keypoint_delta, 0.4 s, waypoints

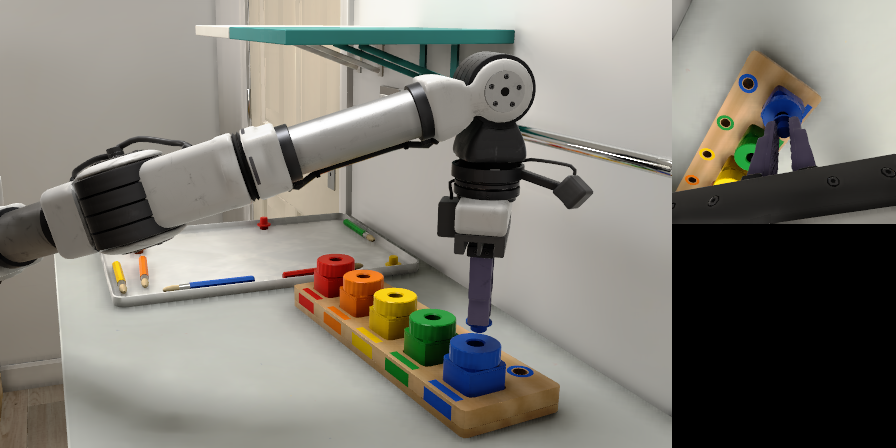R 149 285 732, 0 100 0, -27 0 -96, 13. Base. Camera 402, 0 26 97, 100 -1 0

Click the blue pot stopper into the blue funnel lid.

R500501502499500494501500504 B500500500
